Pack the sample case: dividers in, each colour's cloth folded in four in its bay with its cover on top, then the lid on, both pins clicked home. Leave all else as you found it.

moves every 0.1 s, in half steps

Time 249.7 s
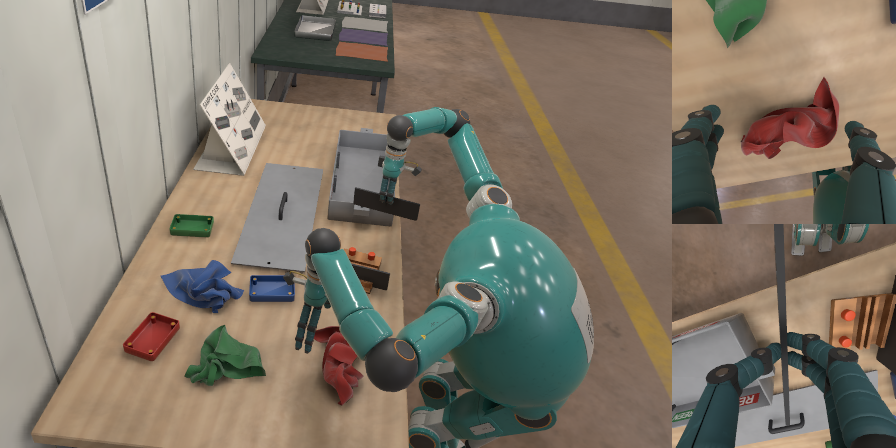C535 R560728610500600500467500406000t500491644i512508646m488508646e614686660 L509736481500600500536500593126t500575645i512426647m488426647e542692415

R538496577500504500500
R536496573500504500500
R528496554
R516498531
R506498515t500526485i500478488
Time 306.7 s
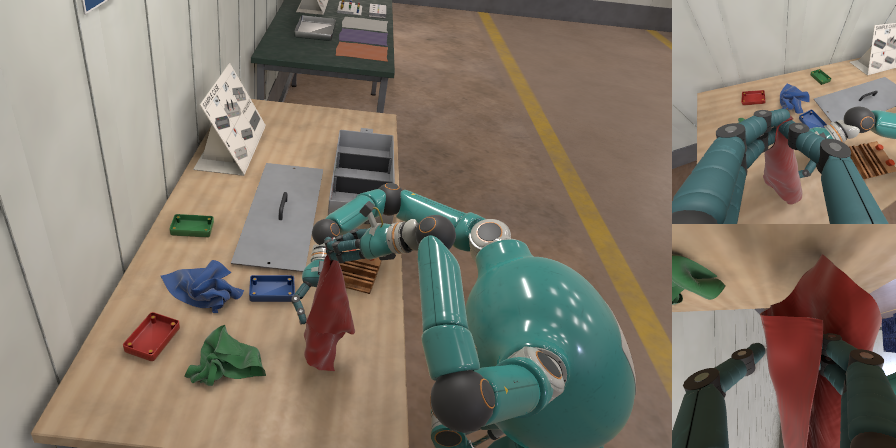C535 R508739486494543410600501493040t500471646i512528647m488528647e559721596 L514675478424550542549500587000t500502646i512498645m488493648e563671382

R500510503
R500504500
hold
hold
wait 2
R503500500t500504500i500496500m500496500
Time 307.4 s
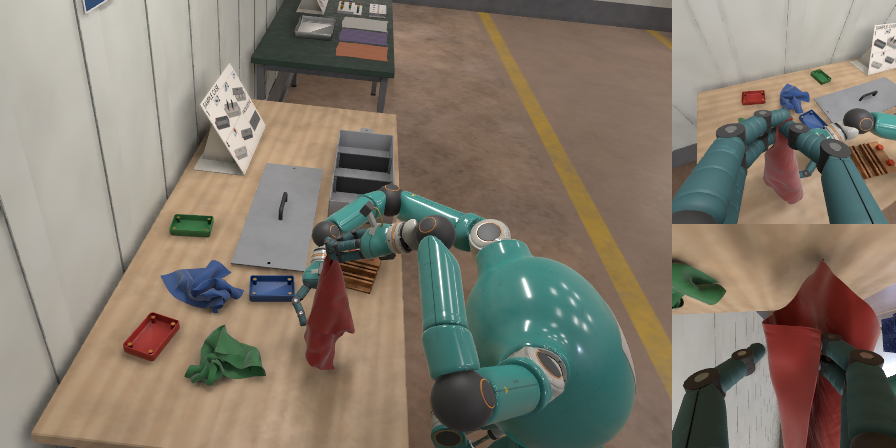C535 R508740486494543410600500493040t500471646i512528647m488528647e559722596 L514675478424550542549500587000t500502646i512498645m488493648e563671382

Rt500505500i500494500m500494500e503490505
R504500501t500505500
Rt500505500i500494500m500494500
R503500500t500505500i500494500m500494500
R503500500t500505500i500494500m500494500
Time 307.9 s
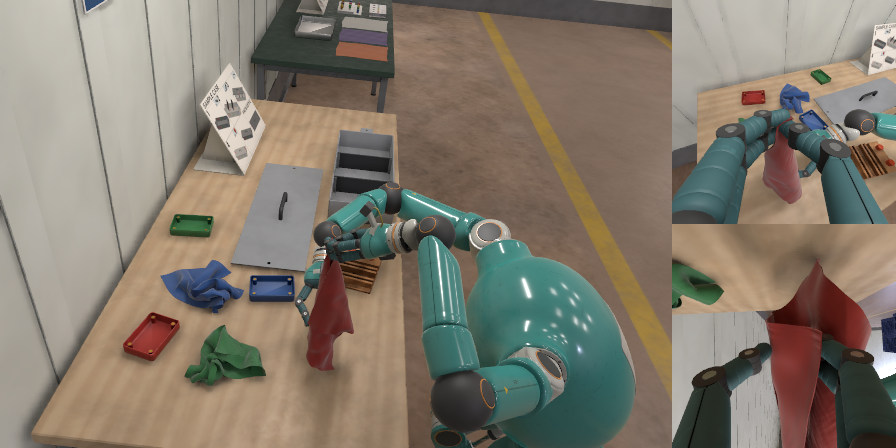C535 R509740486494542410600500493023t500479646i512519647m488519647e560721597 L514675478424550542549500587000t500502646i512498645m488493648e563671382

R504500501t500505500i500494500m500494500
R504500501t500505500i500494500m500494500
R503500500t500505500i500494500m500494500
R503500500t500505500i500494500m500494500
R503500500t500505500i500494500m500494500
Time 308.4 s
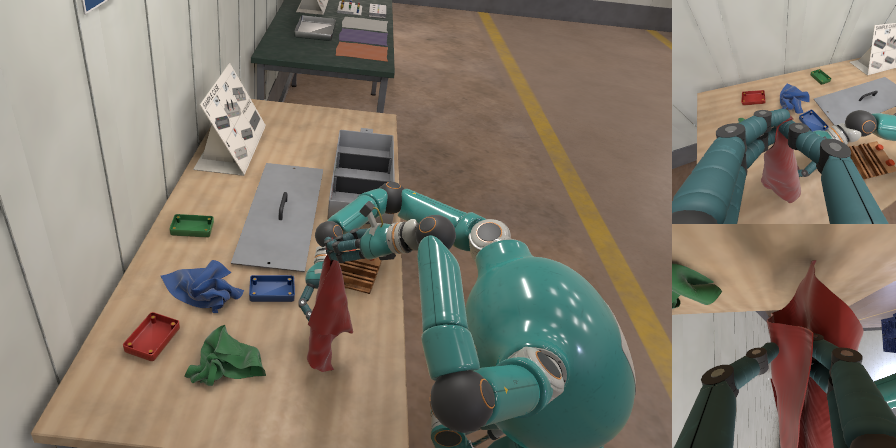C535 R510740486494543410600500493007t500487646i512511647m488511647e560720597 L514675478424550542549500587000t500502646i512498645m488493648e563671382

R504500501t500505500i500494500m500494500
R506500499t500505500i500494500m500494500
Rt500505500i500494500m500494500
R503500500t500505500i500494500m500494500
R503500500t500506499m500495499
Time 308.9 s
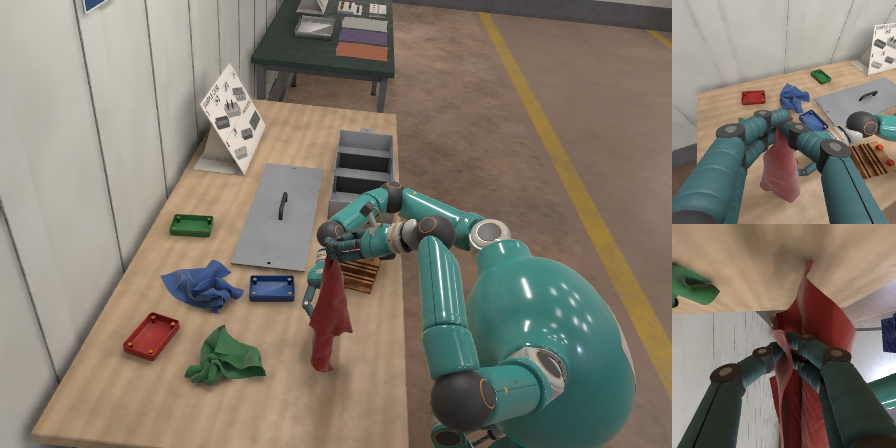C535 R511740486494543410600501493000t500491647i512505648m488504648e561720598 L514675478424550542549500587000t500502646i512498645m488493648e563671382

Rt500503499i500497499m500497499
Rt500514493i500488494m500488494
Rt500524486i500480489m500480489
Rt500531480i500474485m500474485
hold
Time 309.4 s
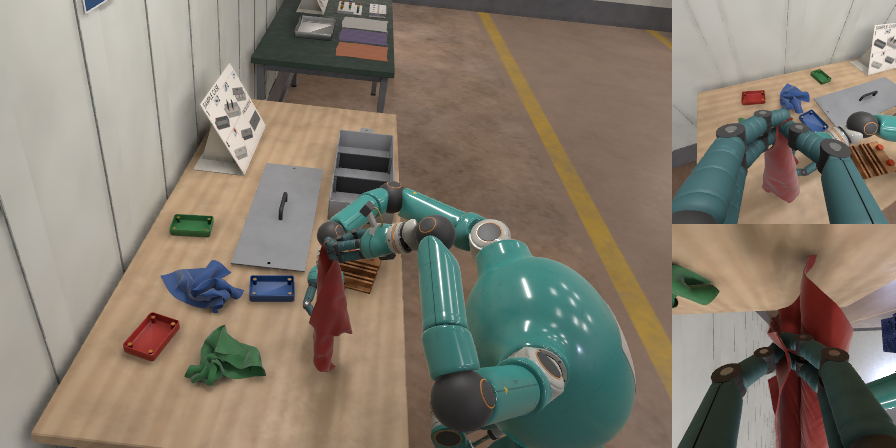C535 R511740486494543410600500493000t500493646i512502647m488502647e561720598 L514675478424550542549500587000t500502646i512498645m488493648e563671382

hold
hold
hold
hold
hold
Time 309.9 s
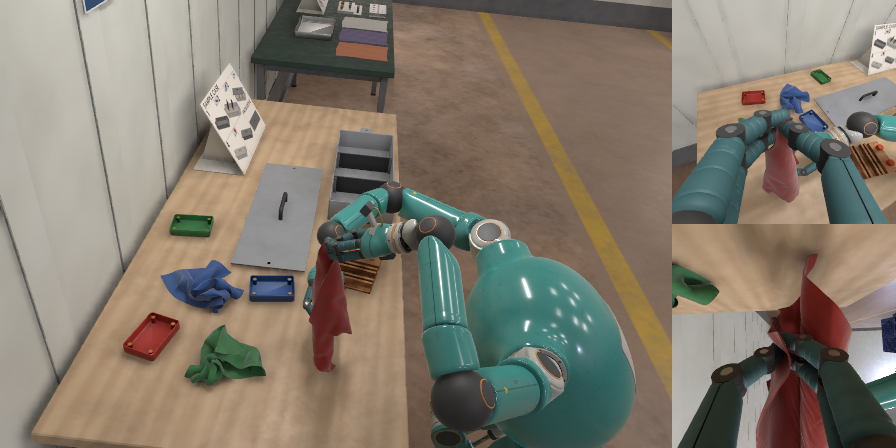C535 R511740486494543410600500493000t500493646i512502647m488502647e561720598 L514675478424550542549500587000t500502646i512498645m488493648e563671382

hold
hold
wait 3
R500496503500502500500 L498500499501498498500
R501494506502502501500 L498502499504496498500
R498490509506502505500 L497504497507494498500
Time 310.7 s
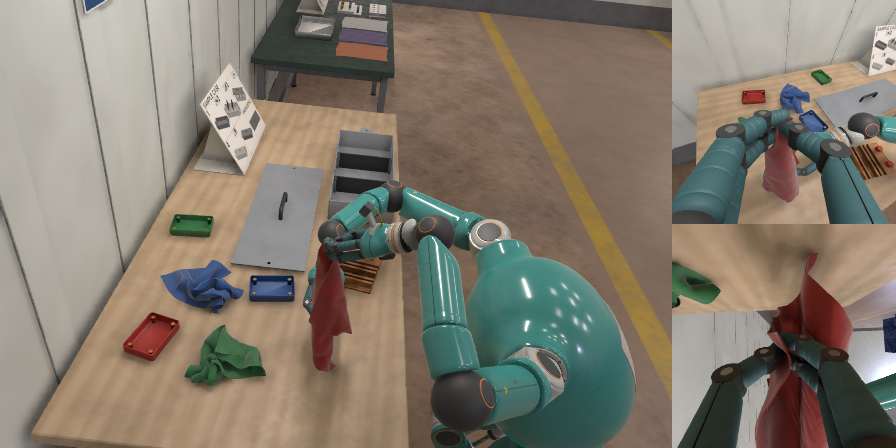C535 R511740486493543410600501492000t500493646i512502647m488502647e561720598 L514675478424550542547498588000t500502646i512498645m488493648e563671382

R497484513511504506500 L492504494509490495500
R496478517514506509500 L489506491513484493500
R495476522515508510500 L489508491518480491500
R494472526517510511500 L489510488520478491500
R494470526518510512500 L487510487522476489500
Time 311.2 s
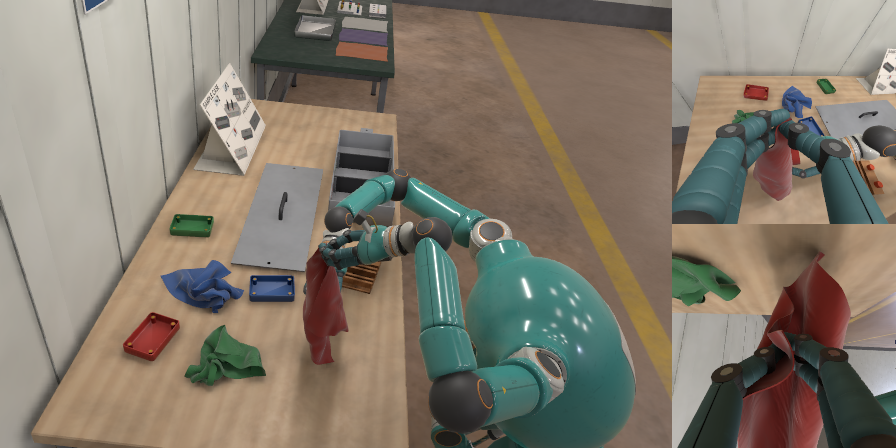C535 R510734492483553417599511487000t500494646i512502647m488502647e564710601 L511677476421550537533483593000t500502646i512498645m488494648e563672382

R494468526520508514500 L484510487522474489500
R493468528520510514500e515452504 L484508487522474489500
R493466528521510512500e514450501 L486508489522476489500
R494466526521510512500 L486508489522476489500
R494468523521508512500 L484510487522474489500
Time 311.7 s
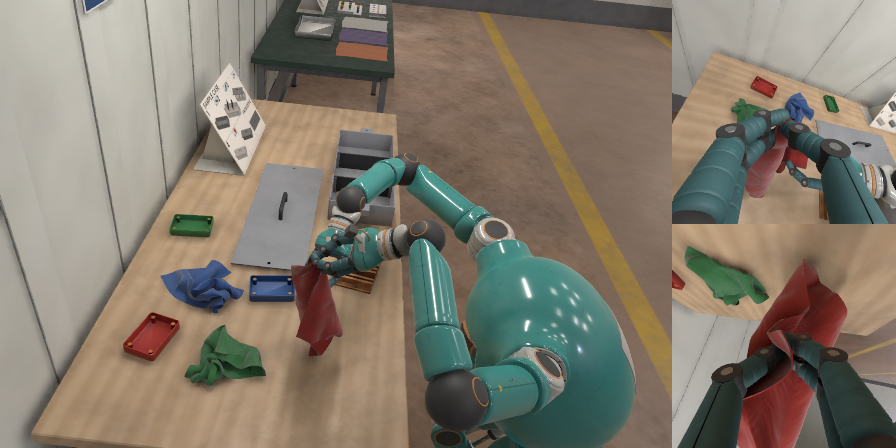C535 R508725500469565430595526482000t500494645i512501647m488502647e568697602 L507679472419551528508461592000t500502646i512497646m488494648e561672384

R493468525520508514500 L484510487522474489500
R491468524520510514500 L486510486522476489500e500498503
R492466522521510512500 L486510489522476489500
R492466519521508509500 L487508487522474489500
R489468520521510509500 L484510487522474489500
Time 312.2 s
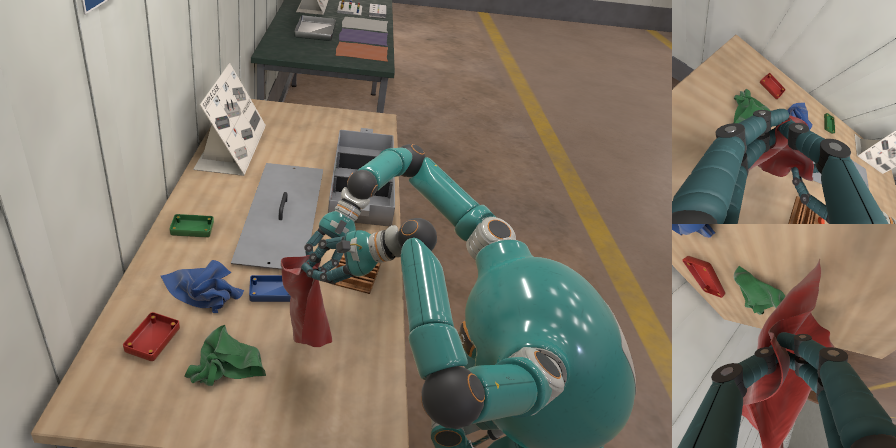C535 R505716506456572446589540481000t500494645i512501647m488502647e569689600 L503682468418554520481443580000t500502646i512497646m488495648e560672385

R489468520521510512500 L484510487523476490500
R490466518521508512500 L484508487524476489500
R492466516522508510500 L486508486523474488500
R490466515522510510500i500478487e499466479 L484510487522476489500
R487466516521510509500e500464477 L484510487522476489500
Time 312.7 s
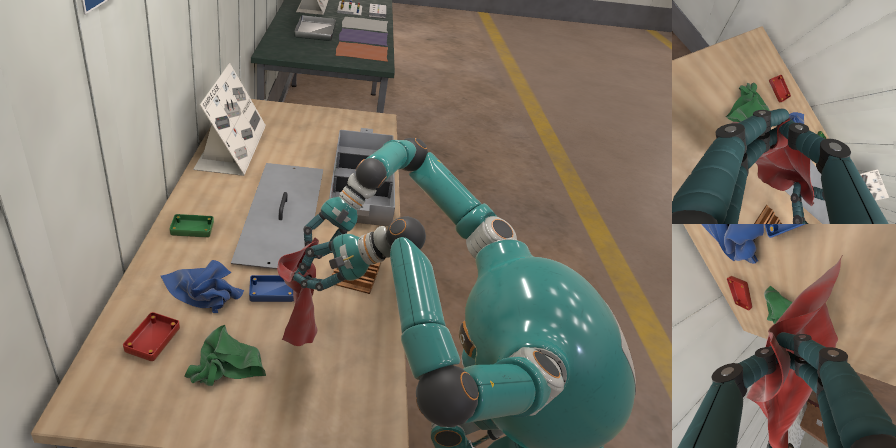C535 R502707512444576466583553483000t500494645i512501646m488502647e569681595 L499685465421559513458431559000t500502646i512497646m488495647e558674386

R489466514521510509500e496470476 L484508487522474489500
R490468512524508509500 L484508487522474489500
R489466514522508510500 L484510487522476489500
R489466514521510509500 L484510487522476489500
R489466514521510509500 L486508489522476489500
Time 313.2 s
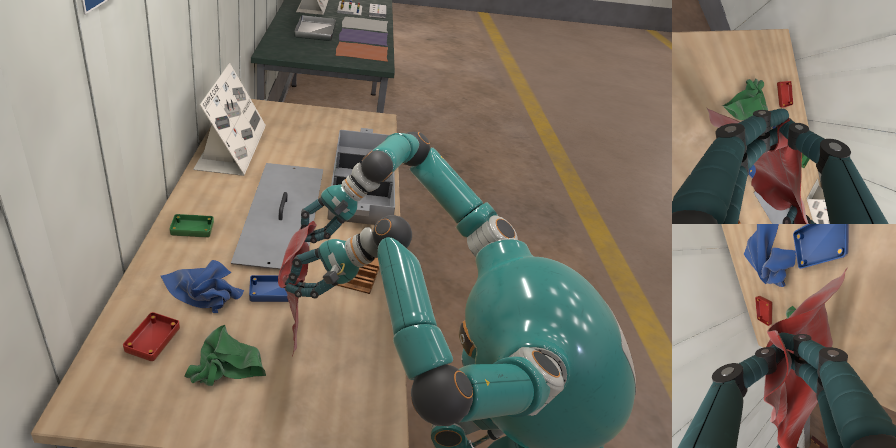C535 R499697516435575487576563488000t500495645i512500646m488502647e568674589 L494687461425565508440427532000t500502646i512497646m488495647e557674387

R490470512521508509500 L486508489520478491500
R490474512519508508500 L487508487518478491500
R492478509516506505500 L490506490516482493500
R494482508512506504500 L492504494512486494500
R496488505507504503500 L494502495508492496500e504494501
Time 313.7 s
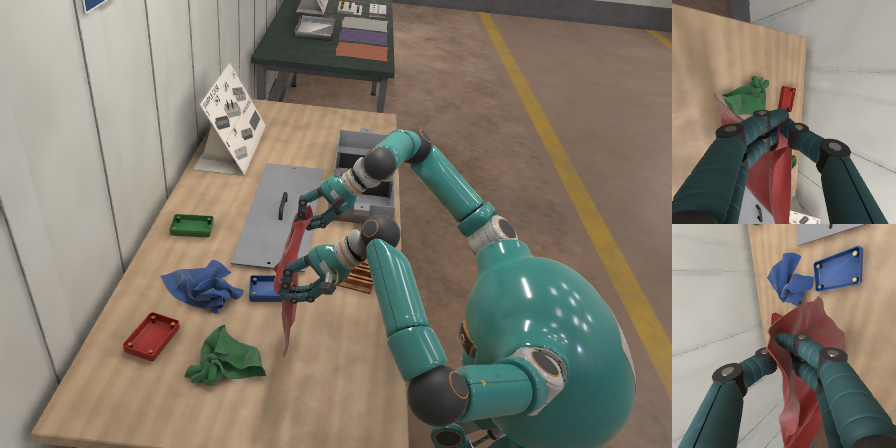C535 R496690520430572503571570494000t500495645i512500646m488502647e567669583 L491689458429570505431428508000t500502645i512497646m488495647e555676388

R497492503505502504500 L497502497505496497500e504494501
hold
hold
hold
hold
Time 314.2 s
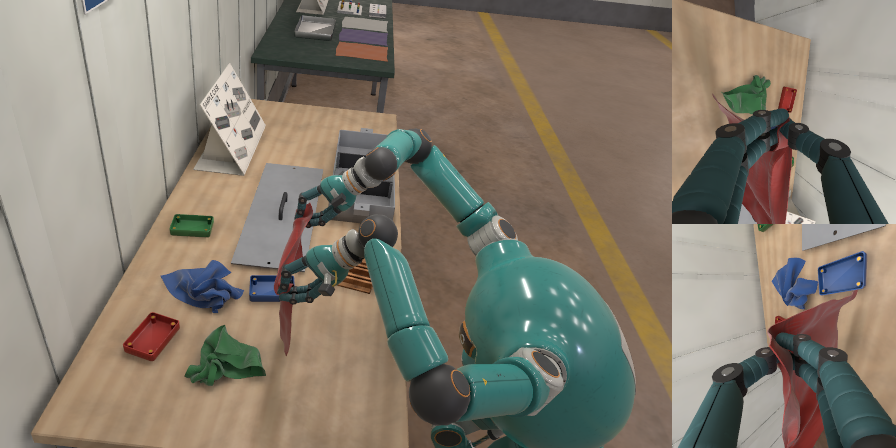C535 R496689520429570505570571495000t500495645i512500646m488502647e567669583 L491690458430571505429429505000t500502645i512497646m488495647e556675388

hold
hold
hold
hold
hold
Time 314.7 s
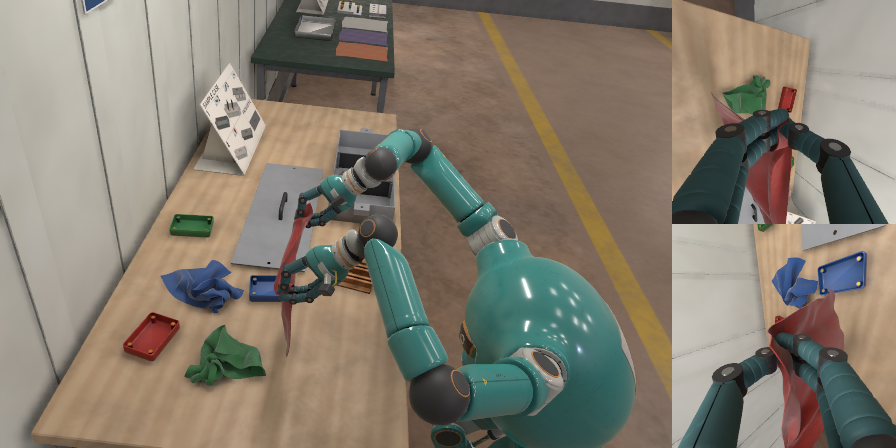C535 R496689520429570505570571495000t500495645i512500646m488502647e567669583 L491690458430571505429429506000t500502645i512497646m488495647e556675388

hold
hold
hold
hold
hold
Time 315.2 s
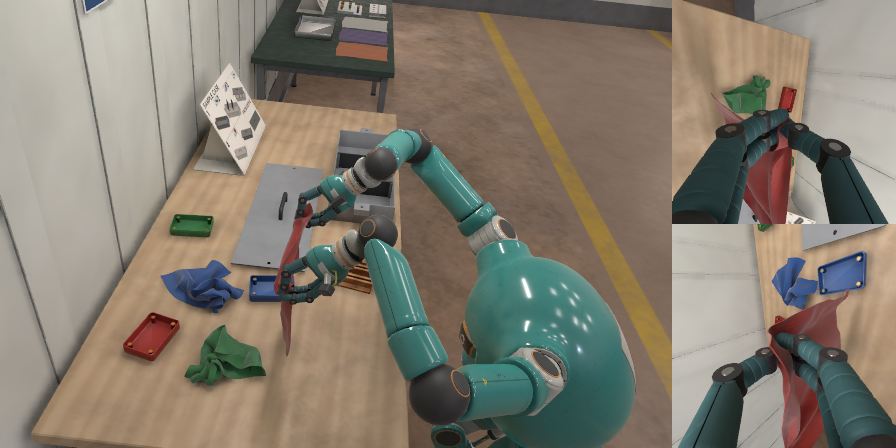C535 R496689520429570505570571495000t500495645i512500646m488502647e567669583 L491690458430571505429429506000t500502645i512497646m488495647e556675388

hold
hold
hold
hold
hold
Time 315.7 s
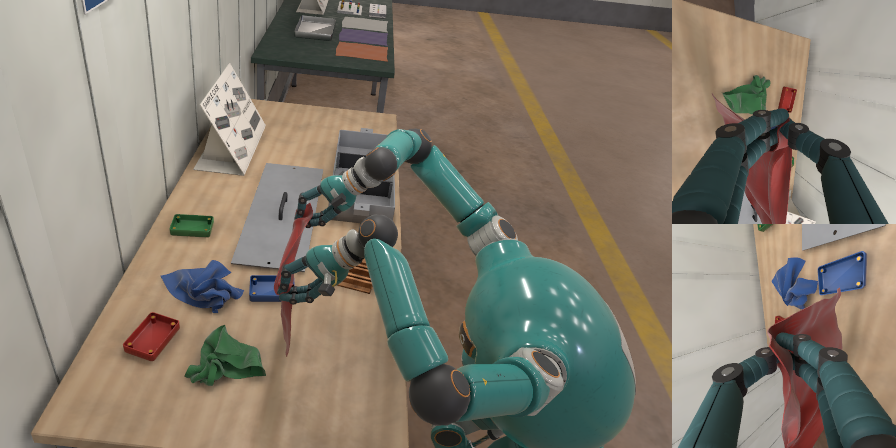C535 R496689520429570505570571495000t500495645i512500646m488502647e567669583 L491690458430571505429429506000t500502645i512497646m488495647e556675388

hold
hold
hold
hold
hold
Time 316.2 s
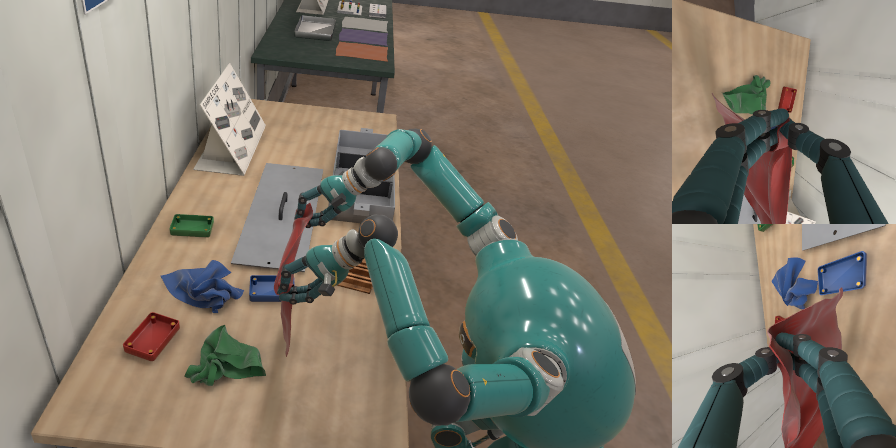C535 R496689520429570505570571495000t500495645i512500646m488502647e567669583 L491690458430571505429429506000t500502645i512497646m488495647e556675388

hold
hold
R497504500 L498502499
R496510499 L496508499
R494518498 L491516498
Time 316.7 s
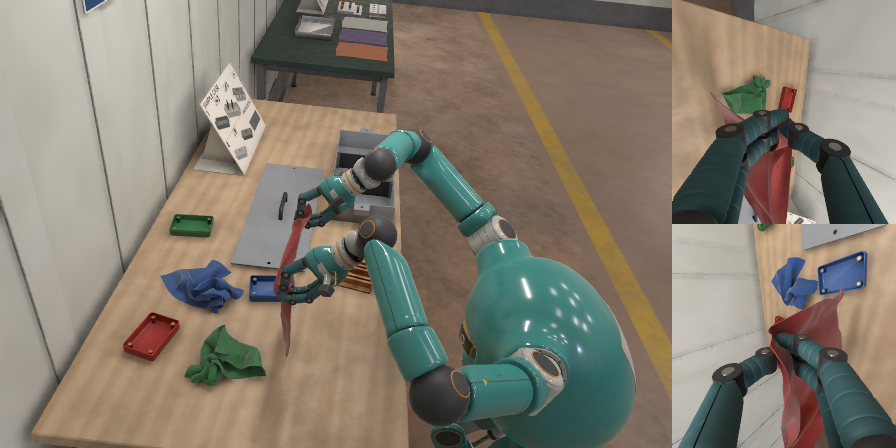C535 R495690520429570505570571495000t500495645i512500646m488502647e567669583 L491690458429571506430429506000t500502645i512497646m488495647e556675387

R491524498e497504500 L488524498
R487534500e496506502 L485534496
R486540499 L483540496
R484546497 L484544497
R484546497 L487546497
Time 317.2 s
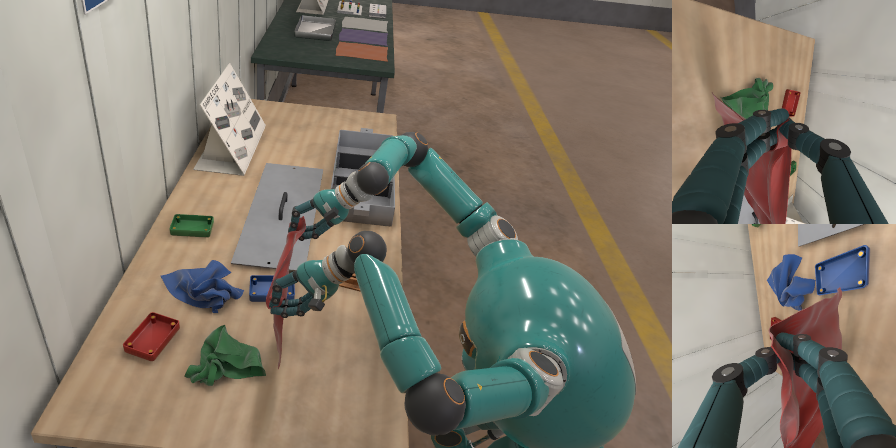C535 R492700519429570505570571495000t500495645i512500646m488502647e565672583 L487700457430571505429429506000t500502645i512497646m488495647e555679386

R488544498501500498500 L493546497501500498500
R491546498 L500546497500498497500
R494546498500500497500 L504546498498500496500
R498546499498500496500 L511546499499500494500
R506546499499500494500 L517542498501500493500
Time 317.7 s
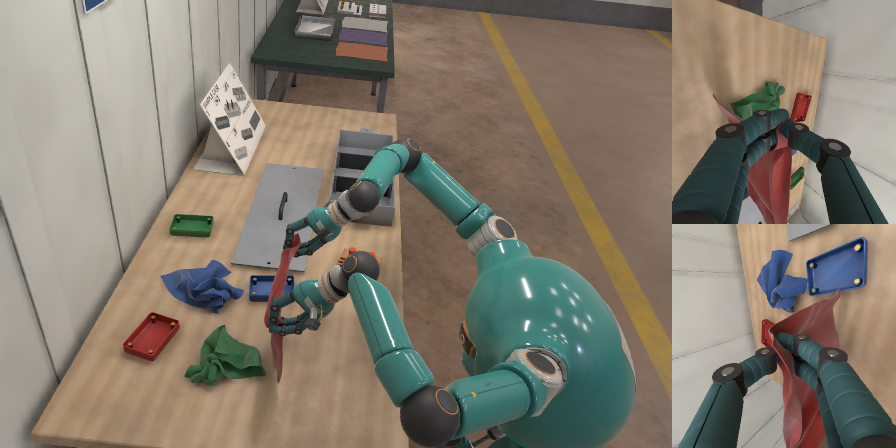C535 R490713519431572505572569495000t500495645i512500646m488502647e562678584 L487713456432573505427431506000t500502646i512497646m488495647e554684384

R510546500499500494500 L523540498501500493500
R517542498499500494500e501506506 L525538497499500492500
R523540498499500492500 L530536498499500492500
R528536497500502490500 L534532497500500490500e508500491
R531534500500502490500 L537530496500500490500
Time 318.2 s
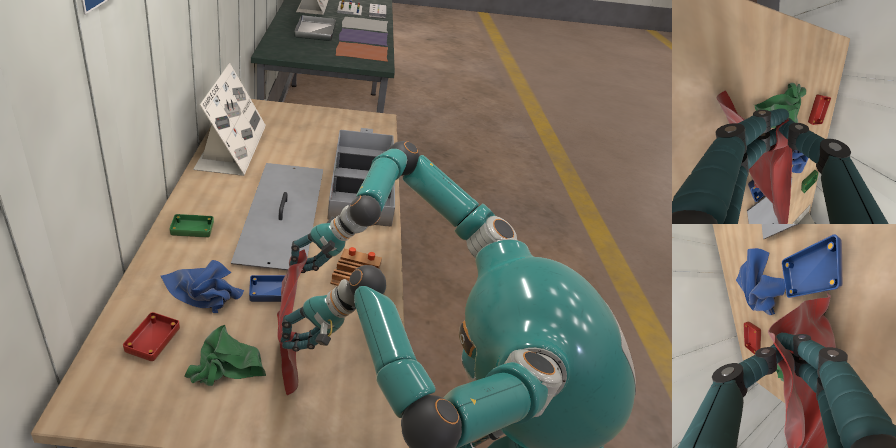C535 R495725518436576505576564495000t500495645i512500646m488502647e561680585 L494723455437578505422437506000t500502646i512497646m488495647e555686381

R534530499500500490500 L535528498499498492500
R535530498499500489500 L535530498499498489500
R535530498499500489500 L537528496499500489500
R535530498499500489500 L537528496499500489500
R537528496500500490500 L537528499499500489500
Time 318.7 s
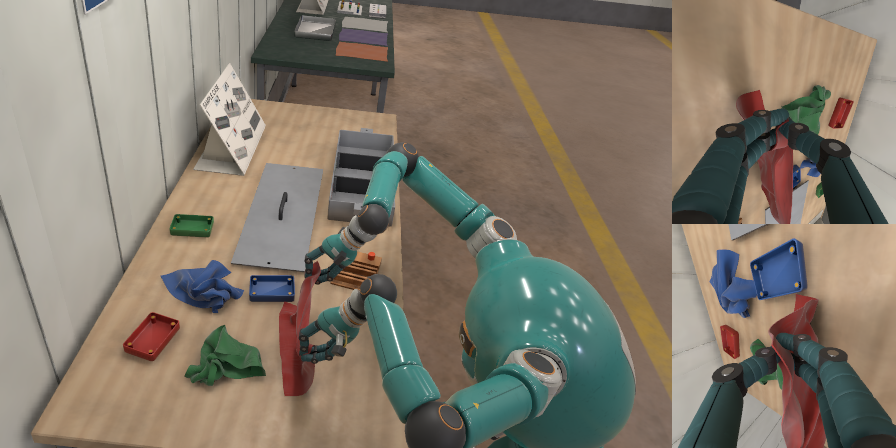C535 R505733518443582504582557494000t500495645i512500646m488502647e561682587 L505731455445583504417445506000t500502646i512497646m488495647e556688379

R538528497500500490500 L537528499500500490500
R537528499499500489500 L538528497499500489500
R535528498500500487500 L537526496499500489500
R537528496500500487500 L538526497500500487500e505498497
R538526495499500486500e500500500 L539526496499500486500
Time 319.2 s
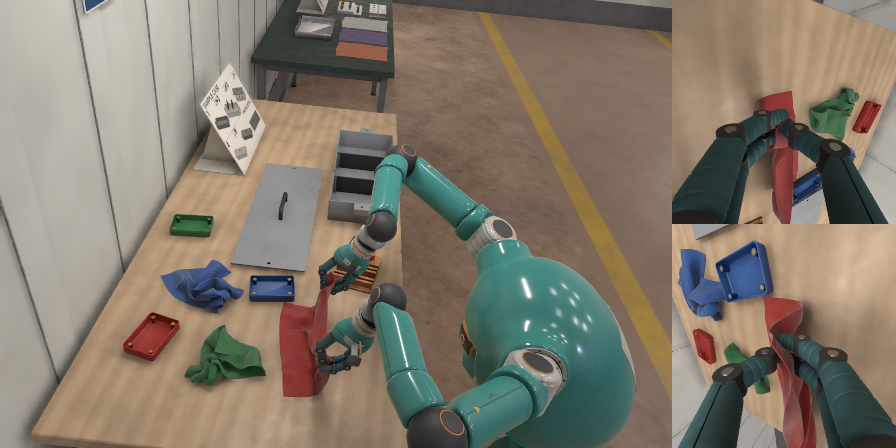C535 R516741517452588504588548494000t500495645i512500646m488501647e561684588 L515739454453588504412453506000t500502646i512497646m488495647e557689377

R539524496499500486500e502498501 L539524496499500486500
R538522497499500486500 L539522496499500486500
R540524499499500486500 L539522496499500486500
R540522499499500486500 L540524499499500486500
R538524497500500484500 L540524499499500486500
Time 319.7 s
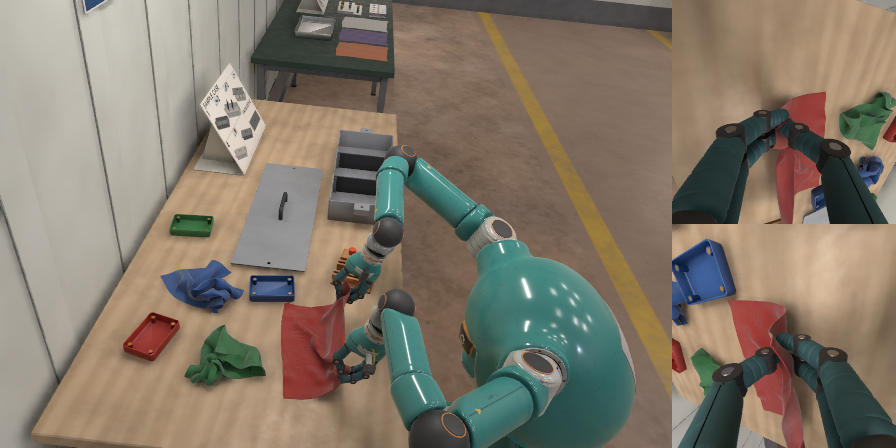C535 R527747516464593502593536494000t500495645i512500646m488501647e561685588 L527745453465594503407465507000t500502646i512497646m488495647e557690377

R538524497500500484500 L538522497500500487500
R532520498500500487500 L531520497499500489500
R525514497499500492500 L525516497499500492500
R517510498499500494500 L518510500499500494500
R508506499501500496500 L511506499499500494500
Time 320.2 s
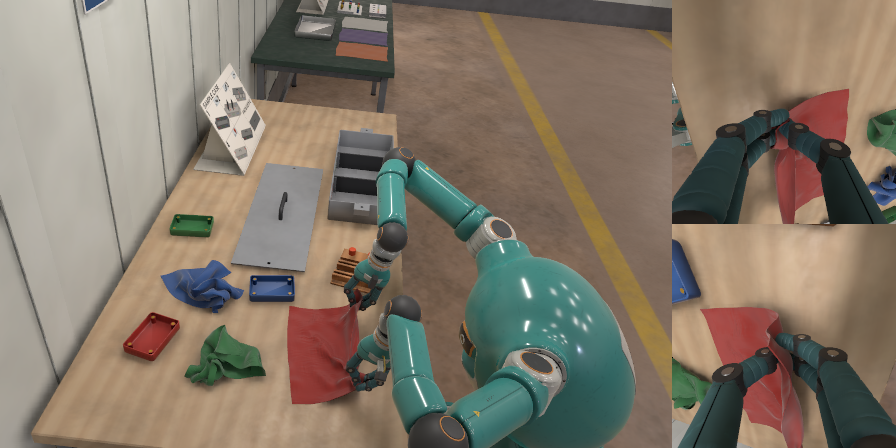C535 R535752516473596502596527493000t500495645i512500646m488501647e560687588 L535750452473596502404473507000t500502646i512497646m488495647e557691376

R506504499 L506502499500500497500
L500500500
R500500500
hold
hold
Le496512499
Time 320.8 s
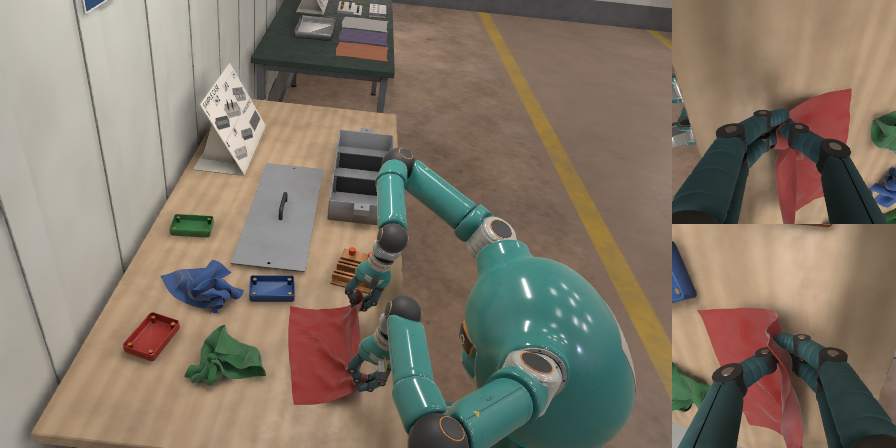C535 R536753516474597502596526494000t500495645i512500646m488501647e560687588 L535751452474597502404474507000t500502646i512497646m488495647e557691376

Le490528500
Le487536500
L498500499e486542501
Le486544501
Le486542504
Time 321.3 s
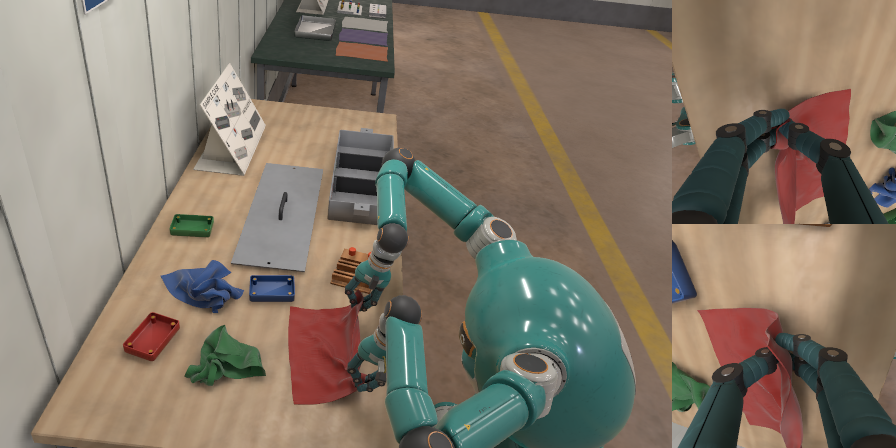C535 R536753516474597502596526494000t500495645i512500646m488501647e560687588 L535751452475597502404474507000t500502646i512497646m488495647e554701376

L500500500499500502500e484542507
Le485546506
hold
R497500500500500497500 L498500499500502503500
R492496501498500493500 L498498499501506508500
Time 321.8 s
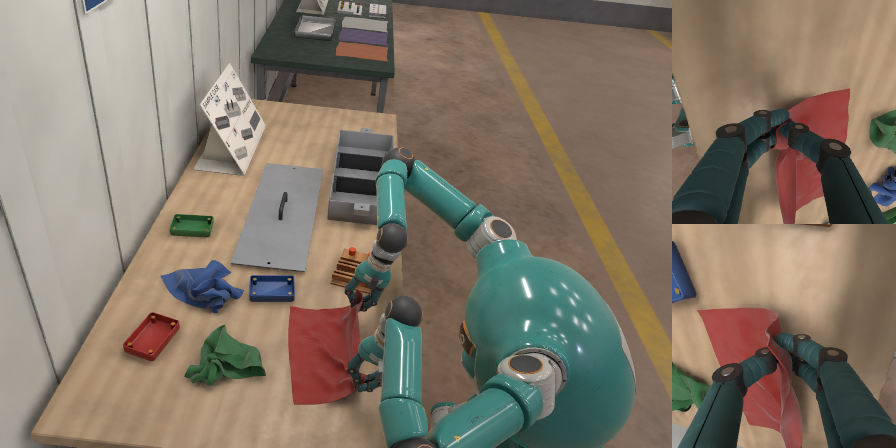C535 R535753516475597502597525494000t500495645i512500646m488501647e560687588 L535750452473596503404473508000t500502646i512497646m488495647e551709377

R487494503499500489500 L498498499501508511500
R483494505500500487500 L498498499501510514500
R482494503499500486500 L498496499502512517500
R485496503499500486500 L498496499500512516500e505514494
R487498503500500490500 L496496502500510513500e491552505
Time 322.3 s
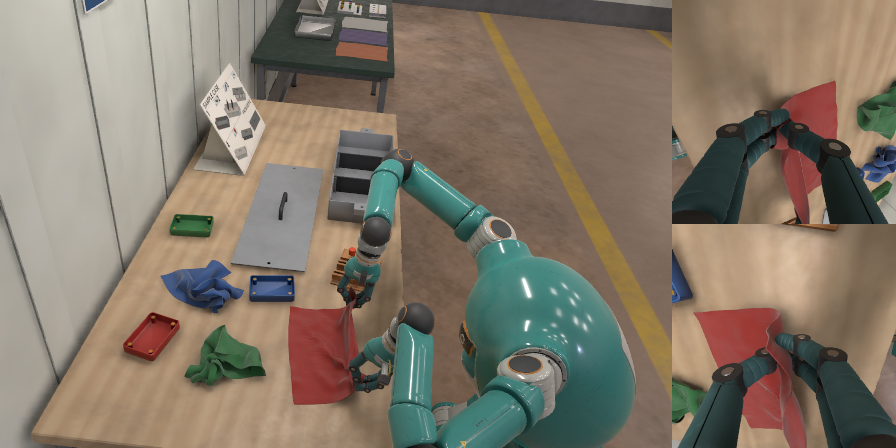C535 R532751517487599501599513493000t500495645i512500646m488501647e559688588 L535749452461592507410460517000t500502646i512497646m488495647e554710374

R487498503499500492500 L493496505498512512500e472614531
R486498501500502490500 L493498499501506508500e473638545
R482496503500502487500 L497502495e489588530
R483498502499500489500e495498491
R492498501 L500498500
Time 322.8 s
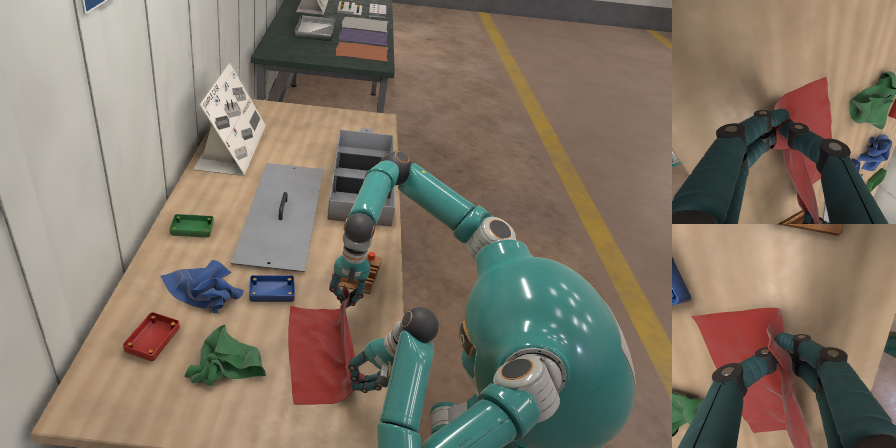C535 R528751517497600500600504493000t500495645i512499646m488501647e558689586 L533749452456589510413455521000t500502645i512497646m488495647e550732381

R499498502500500497500
hold
hold
hold
R497500500 L497500500500502500500
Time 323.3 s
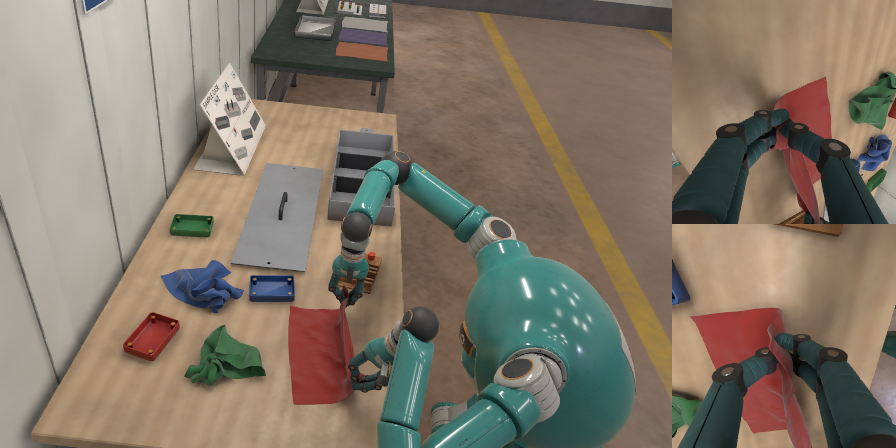C535 R527751517498600500600502493000t500495645i512499646m488501647e558689586 L533749452456589509413455521000t500502645i512497646m488495647e549732381

R492500501500500497500 L493498499500504503500e507488485
R485500503499500492500 L486498499502510504500e516482474
R481500505499500489500 L479496501502514507500e520482470
R475498503500500487500 L473494499502516510500e525482466
R471498504500500484500 L470496499503518513500e529490464
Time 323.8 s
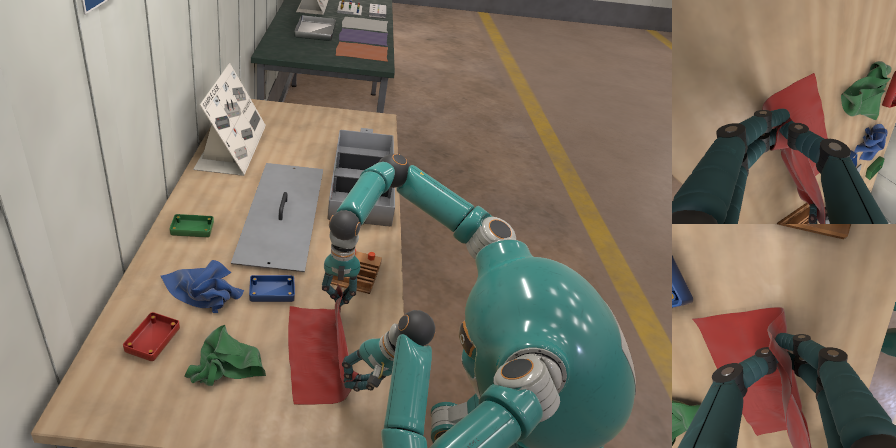C535 R523750518505600500600495493000t500495645i512499646m488501647e556690584 L529748452452587515418450528000t500502645i512498646m488495647e553728375

R471502504500500484500 L468500498503520513500
R471504504499500486500 L467502499504520514500
R471504504499500486500 L467504499504518514500
R471504504499500486500 L470506499504516514500
R471506504500500487500 L470508499506516515500
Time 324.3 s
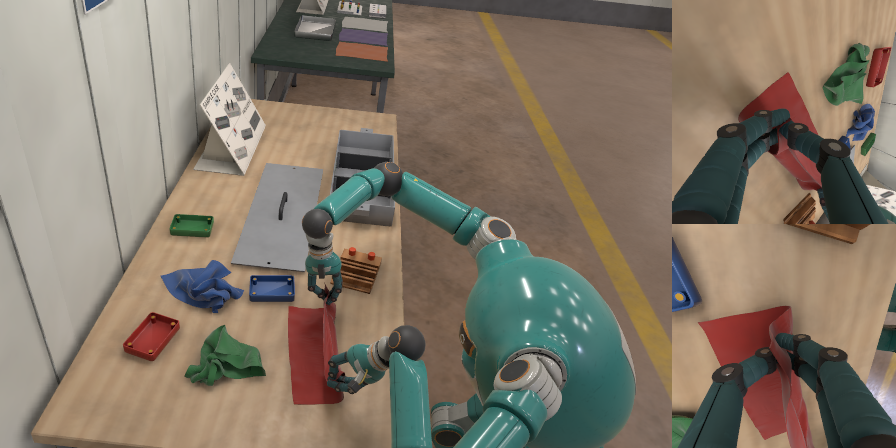C535 R515751519520598498598480493000t500495645i512499646m488501647e551694578 L520749452446580527431439539000t500501645i512498646m488495647e561730367

R472508506500500487500 L468510498506516515500
R473508504500500487500 L473510499507514513500
R477508502500500490500 L477508500507512511500
R485506503501500493500 L484504497504508508500
R492502504499500494500 L491502498501504506500
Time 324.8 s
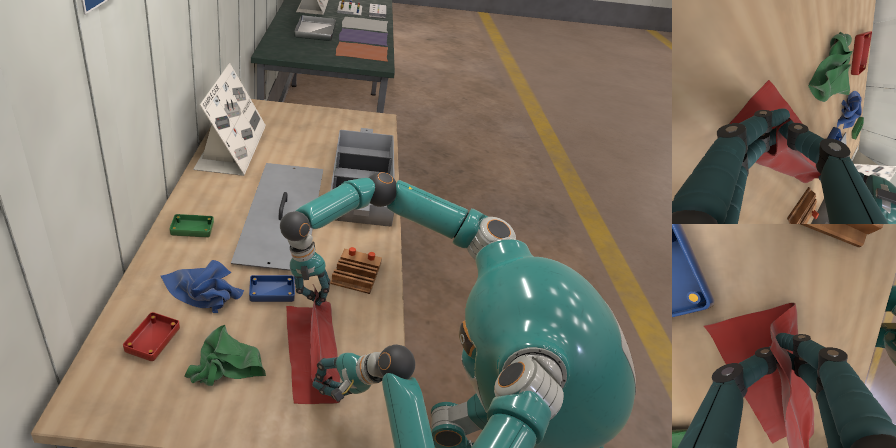C535 R509753520530595498595470493000t500494645i512499645m488501647e547698571 L512751452441572537443430543000t500501645i512498646m488495647e568733362

L496502499500502503500
hold
hold
hold
R497502500 L498502499
R496504502 L497504500
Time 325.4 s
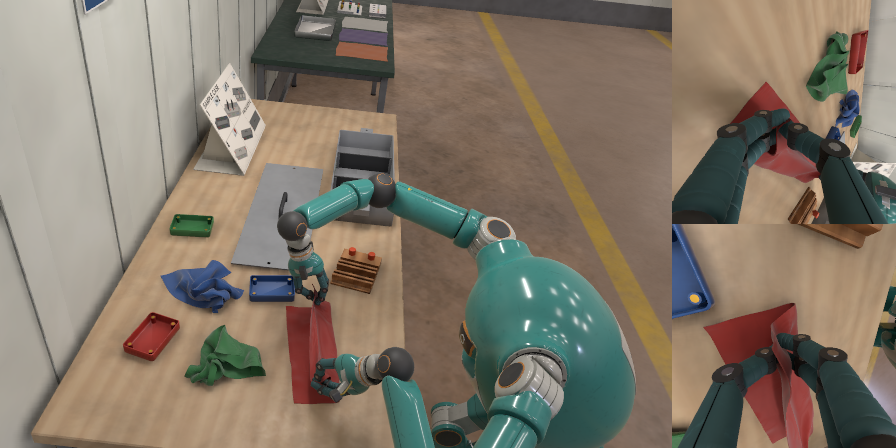C535 R509753520531595498595469493000t500494645i512499645m488501647e547698570 L512751452440571538444429543000t500501645i512498646m488495647e569733362

R493508502 L493508499
R489510504 L490512500
R486512504 L487514500
R486514504 L484516500
R486516504 L482516500
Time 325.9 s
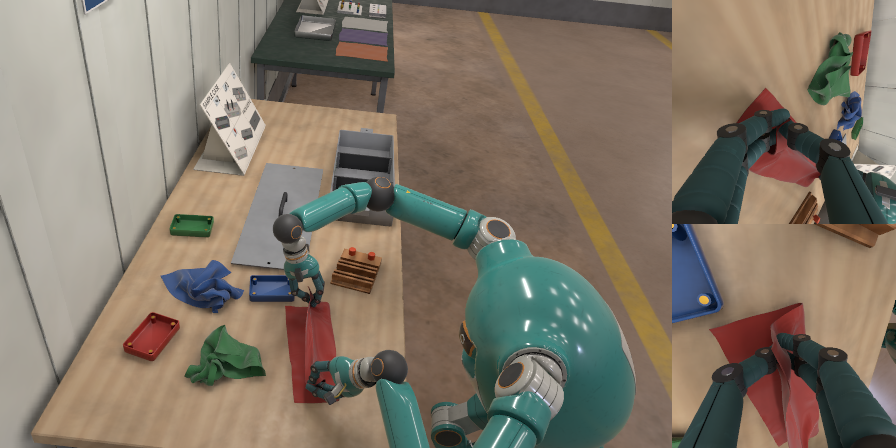C535 R506756521531595498595469493000t500494645i512499645m488501647e546700568 L509754452440571538444429543000t500501645i512498646m488495647e568736363

R483516505500498500500 L483516499
R483514505500494500500 L484516500498500499500
R483512505500494500500 L484516500497500497500
R482512503501492498500 L483514499498500496500
R482512503500488497500 L483516499498500496500
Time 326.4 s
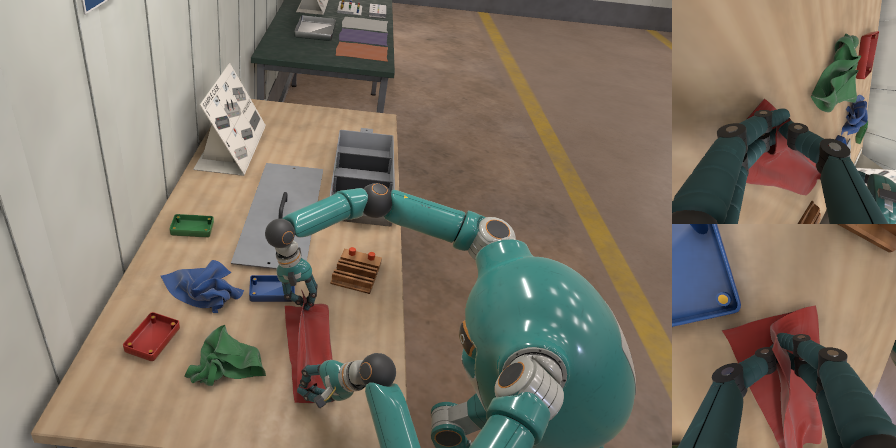C535 R501760521532595500595468498000t500494645i512499645m488501647e544703564 L504758453442572537443431544000t500501645i512498646m488495647e567738365

R483510505500488497500 L486516499498500496500
R486508504501490498500 L488512498498500496500
R490506502501492498500 L493508499497500497500
R493504502 L496506499
hold
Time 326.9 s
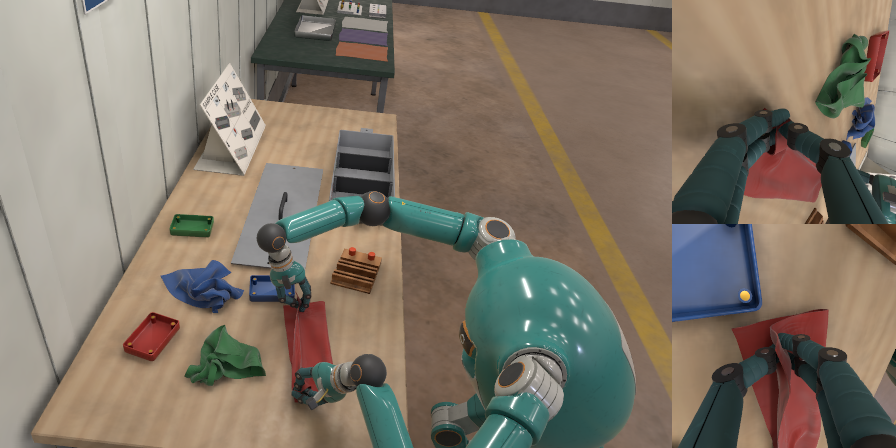C535 R498762522534594502594466506000t500494645i512499645m488501647e543705558 L501761453443574536442433546000t500501645i512498646m488495647e565740367

R497500503
L500500497
hold
Rt500527482i500481489m500478487 Lt500473481i500520488m500523486
Rt500513491i500495496m500493494 L501500498500498497500t500485489i500509493m500513492
Rt500483500i500524502m500522501 Lt500509498i500490499m500493498
R500498503500500503500t500463501i500539503m500539501 L500500497497500497500t500523501i500478501m500479500
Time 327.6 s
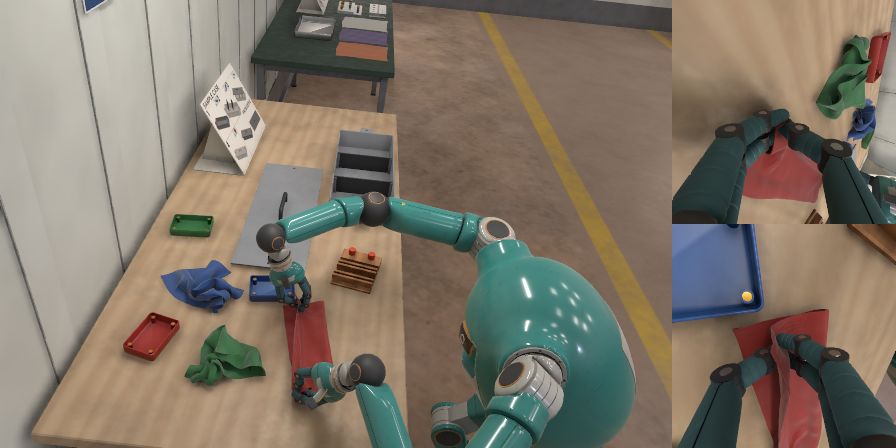C535 R498762522534594502594466506000t500492644i512503645m488505646e543705558 L501761453444575536441433545000t500503644i512496645m488494646e565740367

R500498503499500504500t500461501i500545501m500537500e502486510 L500498497497500497500t500528501i500474501m500476500
R498498499499500504500t500472500i500530499m500528499e505490509 L502496501498500496500t500523501i500480501
R498498499501500506500t500488499i500515498e501492506 L503498500498500496500t500510500i500491500m500492500
R500498500i500504499e504494508 L503498500498500496500t500502500m500498500
R500494500499500504500i500501500e504494511 L500494500498500496500
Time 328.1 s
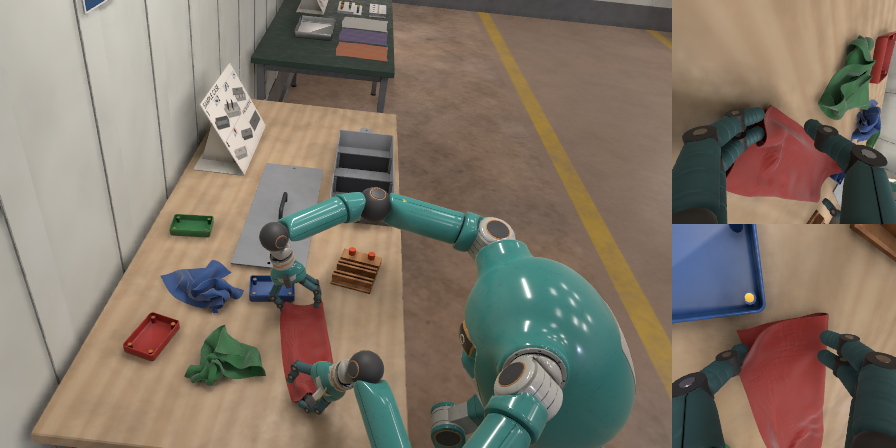C535 R498761522530595503595470506075t500453646i512545646m488545647e544703560 L502761453446577534439436547042t500530645i512471646m488471646e563738367

R500500500499500504500 L500500500498500496500
R499500502499500504500t500501500 L500500500497500497500i500501500m500501500
R500498500499500504500 L500498500497500497500
R500498500499500504500 L500498500498500496500
R500498500499500504500 L501498498498500496500
